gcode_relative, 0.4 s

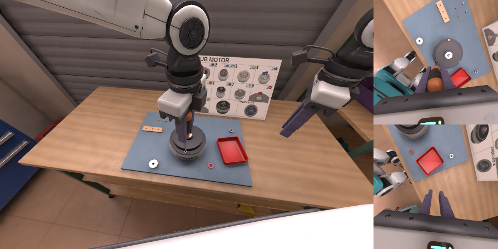R 342 -353 209, 0 0 -100, 69 -72 0, 22. L 371 -40 207, 1 0 -100, 81 -59 1, 29. Base. Head -8 49. Camera 147 -11 510, 65 -9 -75, -14 -99 0

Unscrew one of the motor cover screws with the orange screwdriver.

T2 G91 G1 X0.3 Y-0.1 Z4.1 A-0.1 B0.0 C-12.1 S0.0
